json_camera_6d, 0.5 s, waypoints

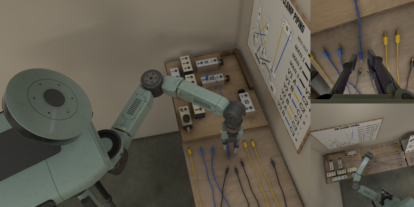R 332 190 1404, 11 64 76, 99 3 -17, 29. Base. Camera 1326, -12 -59 -80
{"arm": {"position": [0.332, 0.190, 1.404], "rotation": [0.131, -0.770, 0.624, 0.985, 0.030, -0.169], "gripper": 0.029}, "base": [0.000, 0.000, 0.000]}

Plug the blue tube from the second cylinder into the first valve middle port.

{"arm": {"position": [0.332, 0.211, 1.433], "rotation": [0.100, -0.768, 0.632, 0.989, 0.006, -0.149], "gripper": 0.019}, "base": [0.000, 0.000, 0.000]}
